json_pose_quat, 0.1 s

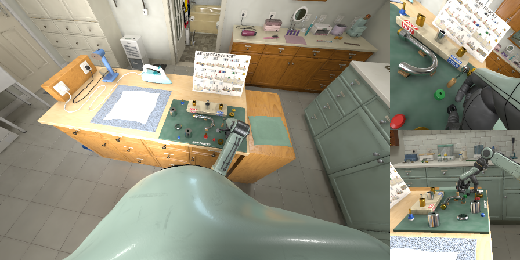R 524 -312 22, 0 0 -100, 93 -36 0, 12, tips 22 34 129, 23 79 131, 8 52 89, -14 48 80. Camera 100 -13 762, 55 -10 -83, -18 -98 0
{"arm": {"position": [0.524, -0.312, 0.022], "rotation": [0.000, -0.825, -0.565, 0.000], "gripper": 0.012, "thumb": [0.022, 0.034, 0.129], "index": [0.023, 0.079, 0.131], "middle": [0.008, 0.052, 0.089], "ring": [-0.014, 0.048, 0.080]}}

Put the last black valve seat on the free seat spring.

{"arm": {"position": [0.524, -0.312, 0.012], "gripper": 0.013, "index": [0.023, 0.078, 0.131], "ring": [-0.014, 0.048, 0.079]}}
